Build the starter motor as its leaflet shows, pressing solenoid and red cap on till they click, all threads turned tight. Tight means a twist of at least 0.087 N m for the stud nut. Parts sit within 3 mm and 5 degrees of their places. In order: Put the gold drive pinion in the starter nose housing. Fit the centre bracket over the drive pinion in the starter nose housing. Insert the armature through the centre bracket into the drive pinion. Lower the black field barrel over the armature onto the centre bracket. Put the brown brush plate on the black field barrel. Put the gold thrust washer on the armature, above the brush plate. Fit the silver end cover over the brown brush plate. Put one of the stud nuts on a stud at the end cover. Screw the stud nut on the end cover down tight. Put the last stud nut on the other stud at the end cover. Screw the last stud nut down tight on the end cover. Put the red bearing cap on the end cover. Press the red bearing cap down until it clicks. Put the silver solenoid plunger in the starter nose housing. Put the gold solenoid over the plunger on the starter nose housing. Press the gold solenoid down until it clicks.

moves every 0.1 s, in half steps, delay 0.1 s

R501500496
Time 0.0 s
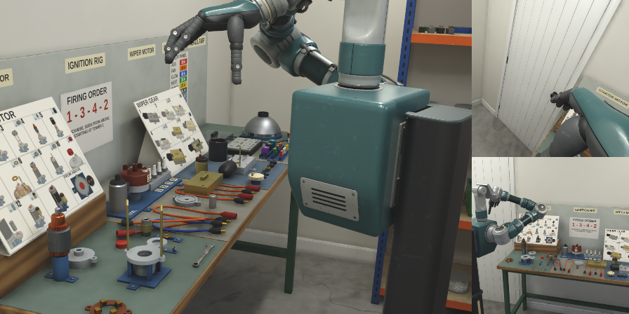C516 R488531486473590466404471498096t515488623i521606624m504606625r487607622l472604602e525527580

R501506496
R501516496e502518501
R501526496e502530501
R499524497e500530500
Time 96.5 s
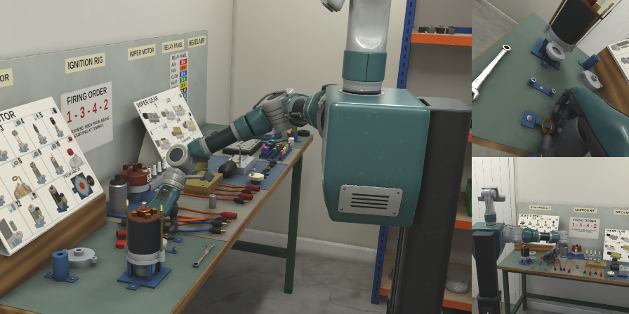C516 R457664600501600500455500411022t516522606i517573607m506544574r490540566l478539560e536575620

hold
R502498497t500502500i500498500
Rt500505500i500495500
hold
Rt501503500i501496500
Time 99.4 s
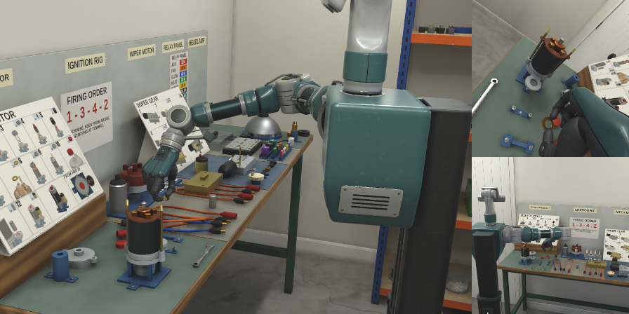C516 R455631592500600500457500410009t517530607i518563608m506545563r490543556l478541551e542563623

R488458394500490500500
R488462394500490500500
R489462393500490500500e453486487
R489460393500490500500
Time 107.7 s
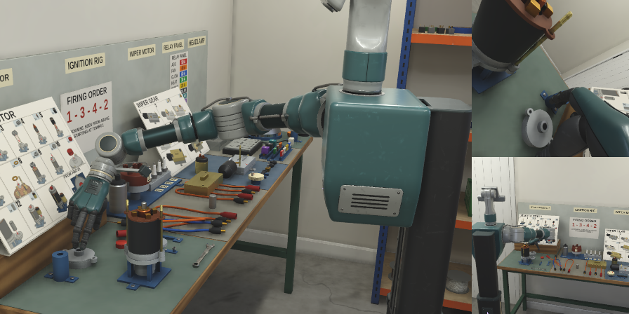C516 R412649563478598503489500401096t515491624i523602625m506602625r490540566l478539559e500579596

R478542482
R491538492
R500534493
R500528493m500504499
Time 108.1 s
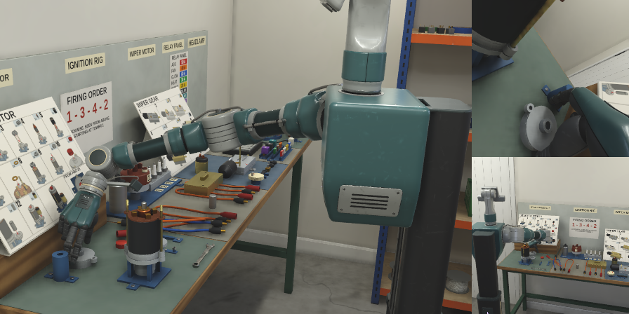C516 R409658562478598502489500401095t515491624i523602625m506599626r490540566l478539559e496584588

R503516492
R503504492m500505499
hold
Rm500506499
hold
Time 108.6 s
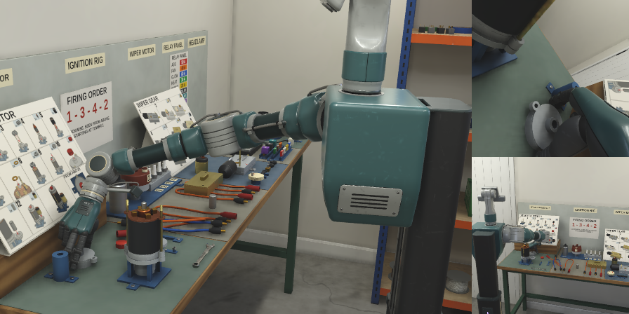C516 R409660562478598502489500401095t515491624i523602625m506600626r490540566l478539559e496586587

R502498489
R501496488501498498500m499507498
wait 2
Rm500508498
hold
R502496487m500509498
R501496484502500501500
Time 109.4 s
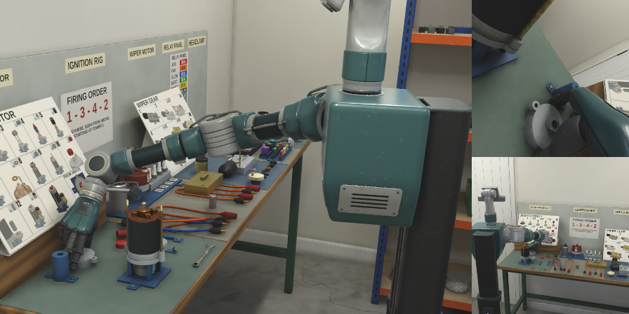C516 R409660562479598502490500401095t515491624i523602625m506600625r490540566l478539559e495586587

Rm499510498
R502496482502498501500
Rm499510498
Rm500511498
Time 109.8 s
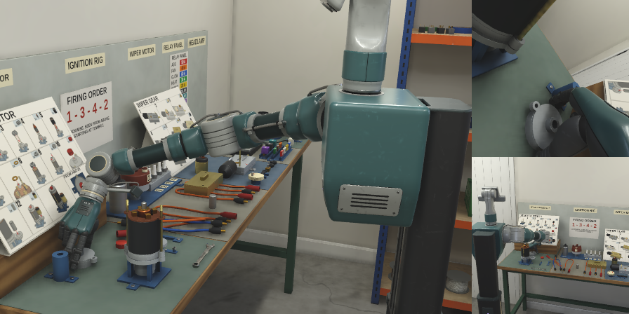C516 R409660562478598502490500401095t515491624i523602625m506600626r490540566l478539559e496586587

hold
Rt500503500i500497500m500503499
Rt500506500i500495500m500498499
Ri500495500m500497499
R500498486t500505500i500496500m500496499
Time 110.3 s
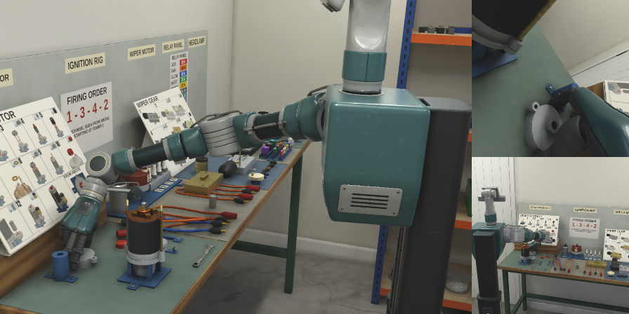C516 R409660561478598502490500401084t515497624i523597626m506594626r490540566l478539559e496586587

Rt500506500i500496500m500496499
Rt500506500i500496500m500495500
Rt500506500i500496500m500495500
Rt499500500i500496500m499500500
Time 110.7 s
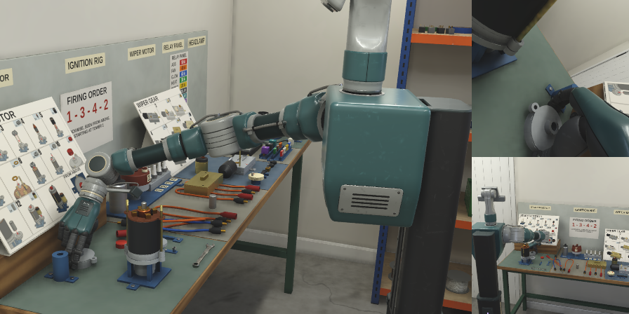C516 R409660561478597502491499400074t516501624i523592626m507587626r490540566l478539559e496586587

Ri500496500m500501500
Ri500496500
Ri500496500
Ri500496500
Rt500503500i501500500m499499499
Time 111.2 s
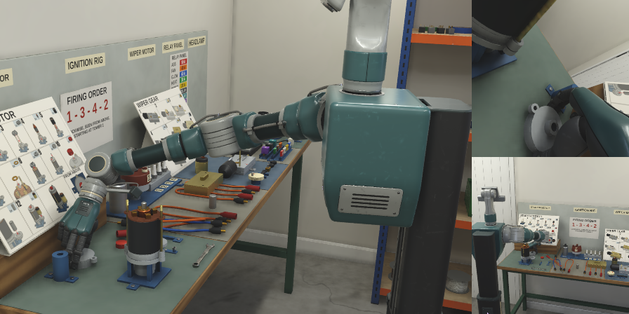C516 R409660561478598502491500400073t515499624i523587625m507587626r490540566l478539559e496586587

Rt501512501i500497500m499495499r500500499l501500499
Rt501521500i500493500m499491498r500500497l501500497
Rt501527499i499489499m499489498
Ri499489500r500500497
Rt501526499i499487500m499487498r500500497l500500498
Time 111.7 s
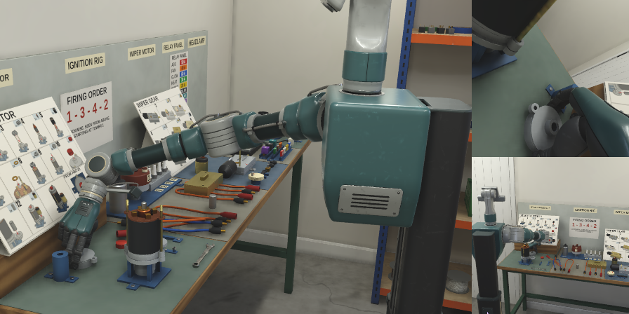C516 R409660561478598502491500400069t515502624i524586625m507586625r490540562l479539556e496586587

Rl500500498
Rr500500497l500501498
hold
R502496494i499488499r500501497l500501498
R515490493
R526476491e518478537
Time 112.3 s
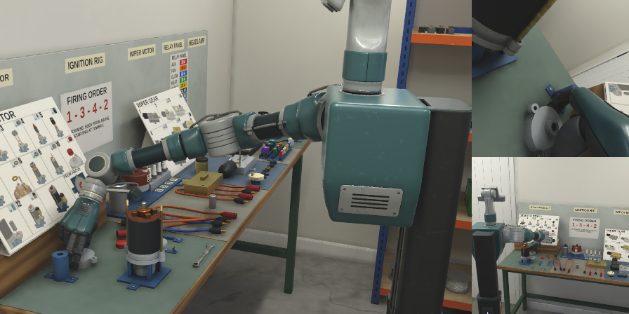C516 R409660560478598502491500400069t515502624i524586626m506586625r490540558l479541553e497585588

R525448493m500488498r500501498l500501498
R514424497
R507412497
R502410497r499502499
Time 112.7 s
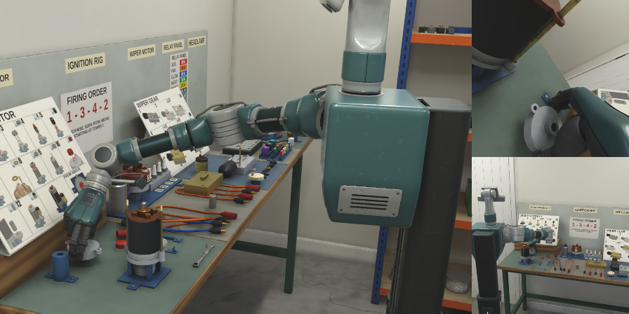C516 R412649559478597503490501400069t515502624i524586626m506586625r490541556l478542551e500577597

R502410497e504456515
R502410497e504454512
R505410496e500454510
R512410494
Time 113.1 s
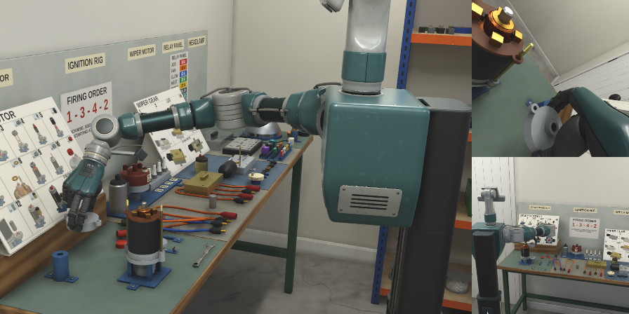C516 R412630559478597503490501400069t515502624i524586626m506586625r490543556l478542551e502567600

R532416485
R552428477500498500500
R576448470500496500500
R591466463500496500500e555482543
